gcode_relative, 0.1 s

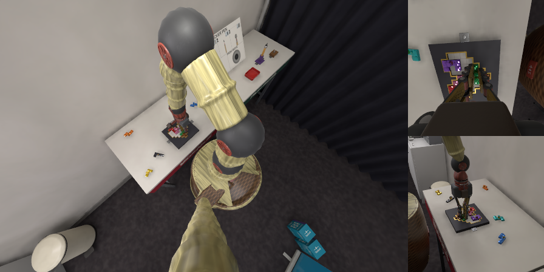R 386 -16 41, 0 0 -100, -100 -2 0, 11. Camera 16 153 892, 27 -25 -93, -69 -73 0

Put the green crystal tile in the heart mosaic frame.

G91 G1 X0.0 Y0.0 Z0.0 A0.0 B0.0 C0.0 S25.9
